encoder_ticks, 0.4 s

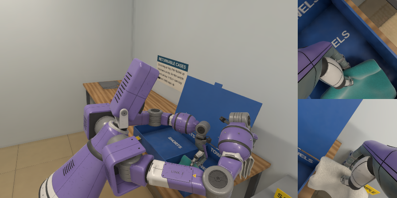R joints 130 55 -70 88 72 -82 31, 627 -294 256, 5 1 -100, 100 0 5, 8, tips 17 37 123, 24 60 125, 6 59 124, -10 43 56. L joints 120 -3 -83 58 89 -91 55, 507 -123 67, -66 0 -75, -75 15 65, 8, tips 13 -35 125, 21 -57 125, 4 -58 125, -13 -52 121. Torso joints 319. Base. Camera -162 -718 789, 47 80 -37, 87 -48 6
3531,2672,1256,3046,2870,1115,2398,8,17,37,123,24,60,125,6,59,124,-10,43,56,3408,2010,1099,2709,3064,1009,2671,8,13,-35,125,21,-57,125,4,-58,125,-13,-52,121,319,0,0,2048

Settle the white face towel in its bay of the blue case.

3531,2672,1256,3046,2870,1115,2397,0,17,49,119,23,53,122,6,54,122,-10,43,56,3390,1986,1092,2641,3048,1027,2625,0,15,-46,122,21,-52,124,4,-55,124,-13,-51,121,319,0,0,2048
